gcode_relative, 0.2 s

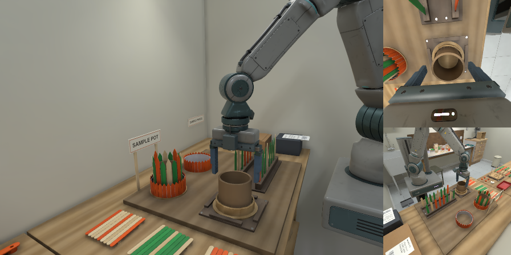R 366 307 117, 1 -1 -100, -99 -12 -1, 104. Camera 110 801 363, 61 -76 -21, -78 -62 -4

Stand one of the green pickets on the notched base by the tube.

G91 G1 X13.3 Y-25.6 Z20.9 A0.0 B0.0 C0.0 S64.1
